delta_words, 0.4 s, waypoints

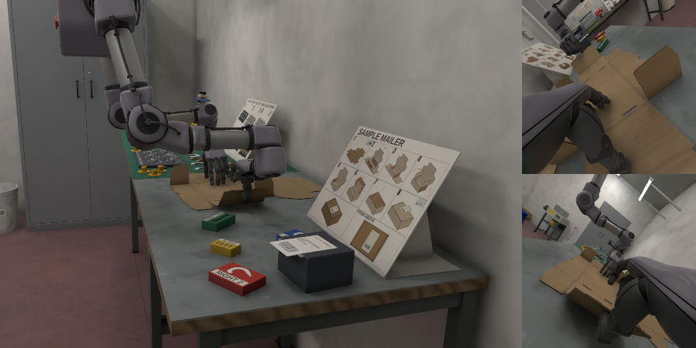R -52 355 1328, -19 87 46, -33 -50 80, 31, tips 15 16 111, 24 80 112, 5 44 75, -11 40 66, -27 38 60. L -174 404 1647, 1 100 -2, -37 2 93, 96, tips 15 9 123, 26 -106 124, 5 -107 125, -16 -107 122, -39 -101 104. Base. Camera 420, 1 23 97, 100 -3 0

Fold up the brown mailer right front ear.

R right 13 down 12 near 32 tipaway 0 open 2t500498500i500500500m500500500r500500500l500500500 L left 4 down 11 tipaway 1 ccw 1 tipleft 1t501498500i500500500m500504502r500501500l500499500 B500500500
